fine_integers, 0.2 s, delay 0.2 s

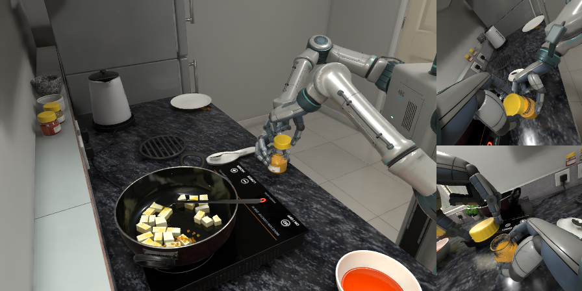R 542 101 81, -21 84 -49, 97 25 1, 47, tips 15 15 123, 24 76 123, 6 77 123, -8 29 64, -17 31 56. L 533 117 158, 1 0 -100, -86 51 -1, 42, tips 16 -19 122, 24 -76 123, 8 -76 124, -7 -29 64, -17 -31 56. Camera 720 883 592, 0 -86 -50, -100 2 -3
54232,10111,8062,-13387,-17325,-7869,4664,1493,1462,12256,2382,7578,12293,618,7675,12307,-802,2868,6386,-1705,3145,5618,53265,11687,15820,-15467,27294,-78,4247,1644,-1875,12188,2448,-7617,12318,788,-7627,12379,-750,-2852,6401,-1683,-3082,5646

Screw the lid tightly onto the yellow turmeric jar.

53988,11003,8024,-13303,-17372,-7820,3201,1832,6160,10258,2093,4935,11619,608,5114,11325,-868,2905,6296,-1680,3145,5648,53292,11638,15725,-19071,24983,-16,2749,1974,-6197,10274,2166,-6019,12058,512,-4348,11030,-773,-2859,6293,-1682,-3105,5753
